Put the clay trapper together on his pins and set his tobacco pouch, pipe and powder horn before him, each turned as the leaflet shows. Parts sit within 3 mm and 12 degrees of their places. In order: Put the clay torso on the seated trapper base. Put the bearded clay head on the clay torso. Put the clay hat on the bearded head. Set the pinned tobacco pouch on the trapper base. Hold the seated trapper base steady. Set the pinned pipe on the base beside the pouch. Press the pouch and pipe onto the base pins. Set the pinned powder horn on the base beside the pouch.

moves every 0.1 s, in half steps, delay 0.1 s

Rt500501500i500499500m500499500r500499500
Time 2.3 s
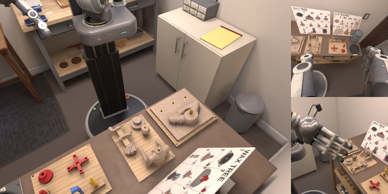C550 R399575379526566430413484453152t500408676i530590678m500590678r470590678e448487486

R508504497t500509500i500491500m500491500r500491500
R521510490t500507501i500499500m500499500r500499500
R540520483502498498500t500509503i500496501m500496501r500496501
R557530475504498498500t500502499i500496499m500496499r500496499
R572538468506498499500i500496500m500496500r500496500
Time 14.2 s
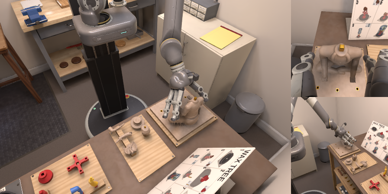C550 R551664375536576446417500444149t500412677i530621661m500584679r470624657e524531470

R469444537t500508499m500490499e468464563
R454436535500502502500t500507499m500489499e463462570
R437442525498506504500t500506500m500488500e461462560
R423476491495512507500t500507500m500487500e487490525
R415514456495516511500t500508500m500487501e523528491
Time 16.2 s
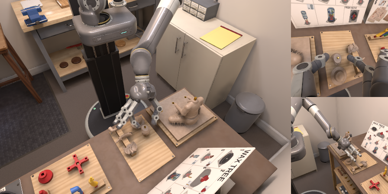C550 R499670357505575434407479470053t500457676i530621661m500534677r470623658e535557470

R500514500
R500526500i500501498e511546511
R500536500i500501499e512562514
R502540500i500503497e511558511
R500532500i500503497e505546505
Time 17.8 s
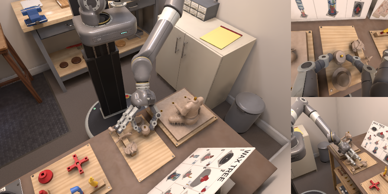C550 R499680357505575434407479470038t500468676i530625657m500529678r470625657e538572473

Rt500503498i500493506m500490497r500495504
Rt500505498i500493506r500492507
Rt500507498i500492506m500491498r500493506
R500490500t500506499i500492506m500493499r500492506
R500478500t500504500i500492506m500496500r500493505
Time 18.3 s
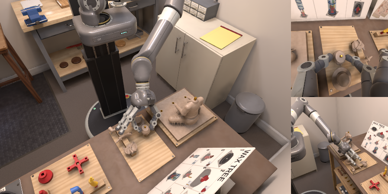C550 R499680357505575434407479470036t500467676i530616664m500527678r470618663e538572472

R500470500i500493505m500496499r500496503
R502462500r500497502
R510448503i500498501
R523434507i500499501m500494498r500499501
R543424513t500505498i500498501m500493498r500498501
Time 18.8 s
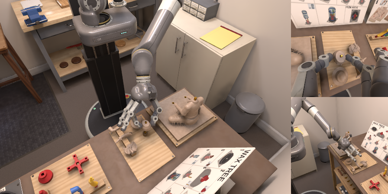C550 R501669358505575434407479470036t500468676i530608669m500527678r470611668e536562474

R560418519i500495503m500492498e452378529
R570416522t500506498m500492498e439372525
R574416521i500494503m500491498r500494503e427378517
R576416521i500494503r500492505e419382506
R578418523i500494503r500492505
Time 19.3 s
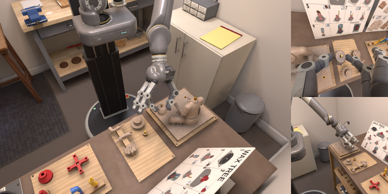C550 R519646363505575434407479470036t500468676i530602673m500527678r470606671e522529480

R584428524i500494503r500493504
R590444525
R588466525
R580486524
R566498520
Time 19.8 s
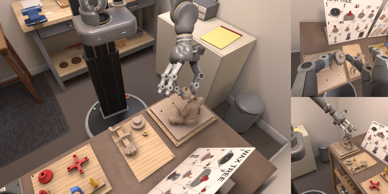C550 R542631370504575434407479470036t500468676i530596676m500527678r470598675e504509476

R552502516e507504489
R535508510e508506487
R521514507e509508491
R510516503
R504514502
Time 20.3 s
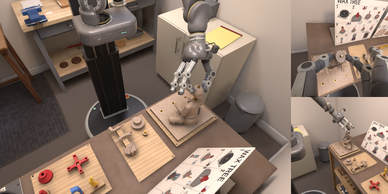C550 R553633374504575434407479470036t500468676i530595676m500527678r470598675e506510473

R500508502
R500502500
hold
hold
R498504500
R498508500
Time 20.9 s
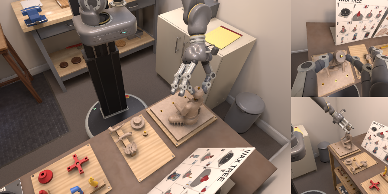C550 R553635374504575434407479470036t500468676i530595676m500527678r470598675e507512473

R500510500
R500510500
R500506500
hold
hold
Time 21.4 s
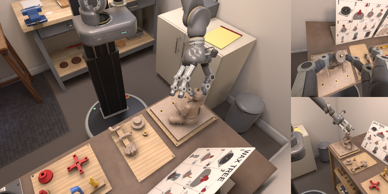C550 R553637374504575434407479470036t500468676i530595676m500527678r470598675e509513474

R500506500
R500512500
R500514500
R500512500
hold
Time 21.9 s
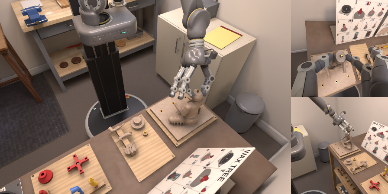C550 R553639374504575434407479470036t500468676i530595676m500527678r470598675e511515474

R500502500
hold
hold
Rt500504499i500499500m500493498r500499500
R500502500498500500500t500501500m500498500
Rt500499500i500501500m500501500r500501500
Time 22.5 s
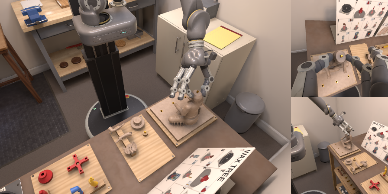C550 R553640374505575434407479470036t500468676i530595676m500527678r470597676e511516474

R498502500498500500500t500498500i500501500m500502500r500501500
Rt500496500m500503500
R498500502498498500500t500495500m500504500
R492490513t500493500i500514492m500508500r500513492
R485480528t500496500i500518489m500506500r500519488
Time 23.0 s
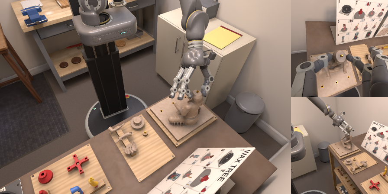C550 R553640374505574433407479469044t500464676i530596676m500532679r470598675e512517477

R472470547i500522486r500520487
R455470555500502498500i500517488r500514489
R430500532500502496500r500509493e485500561
R407540499501504494500i500506495e530550572
R406556481501504494500r500503497
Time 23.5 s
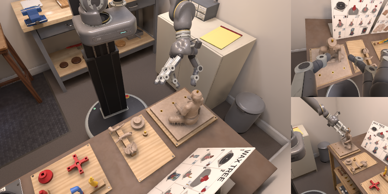C550 R539637384507574433406482470052t500461676i530622659m500537679r470620661e505512489

R410556477501504494500r500505496e564598556
R408556477501504492500i500501499e566608536
R405558472501504492500
R405560472505504495500e565614482
R405562472513504495500e560586439
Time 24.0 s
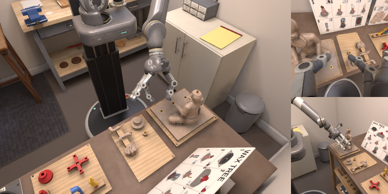C550 R513653377509574434404488474053t500461676i530624657m500537679r470623658e522540501

R410564475517504496500
R422562479514504498500
R439558485508502499500
R457552491502500498500
R470542496498500498500
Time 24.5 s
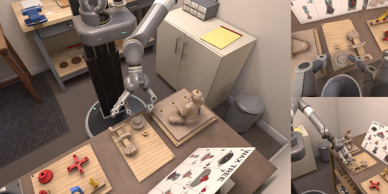C550 R493671372510580441403494476053t500461676i530624657m500537679r470624658e535562482

R482530498494500497500
R492516501494500497500
R498506502
hold
hold
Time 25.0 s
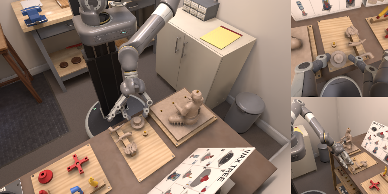C550 R489676371511578439403495476053t500461676i530624657m500537679r470624658e538576481

R500502500
R502510500496500500500
R500520500492500499500
R498528502492500499500
R500530502494500497500
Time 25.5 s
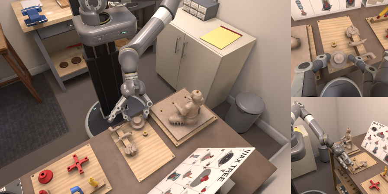C550 R489679371511576436403494476053t500461676i530624657m500537679r470624658e537581483

R500526500496500498500
R500518500
hold
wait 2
Rt500508500m500491499r500501499
Rt500512500m500487499
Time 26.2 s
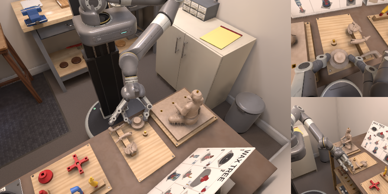C550 R490684371512574434403495476053t500461676i530624657m500537679r470624658e537589486

Rt500512500m500487500
Rt500501500m500498500
Rt500502499i500496503m500495498r500499500
Rt500503499i500493506m500492497r500495504
R500496500t500504499i500492506r500492507
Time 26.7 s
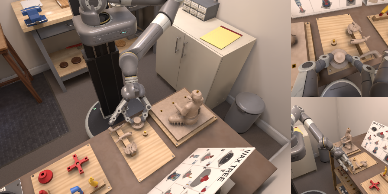C550 R489684371512574434403495476035t500469676i530623658m500527678r470622660e537589486

R500484500t500506499i500492506m500492498r500493505
R502468500504500500500i500492506m500492498r500495504
R504454498510500503500i500492505r500495503
R512442497514500504500i500492505r500494504e499396474
R526430499514500504500i500492505e487378488
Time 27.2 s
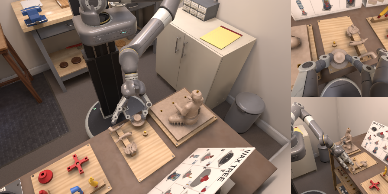C550 R490678371512577437403495476032t500470676i530611667m500526678r470610668e537580483

R540420501i500492505r500495503
R560412503496502500500i500492505
R574410503486500496500i500491504
R582410506486500496500i500493503r500497501
R578412505490500497500
